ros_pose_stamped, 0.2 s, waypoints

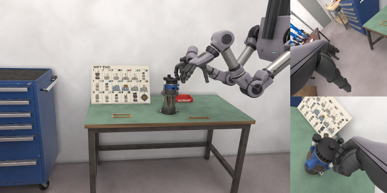R 530 -323 289, 0 0 -100, 43 -90 0, 19, tips 15 30 124, 22 64 125, 5 64 125, -12 43 56, -28 40 51. L 590 285 412, 0 0 -100, -100 0 0, 96, tips 15 12 123, 26 -105 124, 5 -106 125, -16 -106 122, -40 -102 103. Base. Camera 900 1314 653, -7 -95 -30, -100 6 4
right_pose: {position: {x: 0.5302, y: -0.3226, z: 0.2890}, orientation: {x: 0.976, y: 0.219, z: -0.001, w: 0.000}}
right_gripper: {position: 0.0193}
right_thumb: {thumb_x: 0.0152, thumb_y: 0.0300, thumb_z: 0.1237}
right_index: {index_x: 0.0220, index_y: 0.0645, index_z: 0.1248}
right_middle: {middle_x: 0.0050, middle_y: 0.0641, middle_z: 0.1253}
right_ring: {ring_x: -0.0118, ring_y: 0.0427, ring_z: 0.0560}
right_little: {little_x: -0.0277, little_y: 0.0398, little_z: 0.0511}
left_pose: {position: {x: 0.5896, y: 0.2847, z: 0.4122}, orientation: {x: 0.707, y: -0.707, z: 0.000, w: 0.000}}
left_gripper: {position: 0.0960}
left_thumb: {thumb_x: 0.0150, thumb_y: 0.0120, thumb_z: 0.1231}
left_index: {index_x: 0.0259, index_y: -0.1055, index_z: 0.1244}
left_middle: {middle_x: 0.0050, middle_y: -0.1062, middle_z: 0.1253}
left_ring: {ring_x: -0.0161, ring_y: -0.1063, ring_z: 0.1217}
left_little: {little_x: -0.0397, little_y: -0.1020, little_z: 0.1032}
base: {forward: 0.0000, left: 0.0000, turn_left: 0.000}

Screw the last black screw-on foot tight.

right_pose: {position: {x: 0.5301, y: -0.3226, z: 0.2890}, orientation: {x: 0.975, y: 0.221, z: 0.000, w: 0.001}}
right_gripper: {position: 0.0049}
right_thumb: {thumb_x: 0.0164, thumb_y: 0.0377, thumb_z: 0.1218}
right_index: {index_x: 0.0220, index_y: 0.0610, index_z: 0.1239}
right_middle: {middle_x: 0.0050, middle_y: 0.0599, middle_z: 0.1239}
right_ring: {ring_x: -0.0117, ring_y: 0.0432, ring_z: 0.0555}
right_little: {little_x: -0.0276, little_y: 0.0403, little_z: 0.0506}
left_pose: {position: {x: 0.5898, y: 0.2851, z: 0.4124}, orientation: {x: 0.707, y: -0.707, z: 0.000, w: 0.000}}
left_index: {index_x: 0.0259, index_y: -0.1054, index_z: 0.1244}
base: {forward: 0.0000, left: 0.0001, turn_left: 0.000}
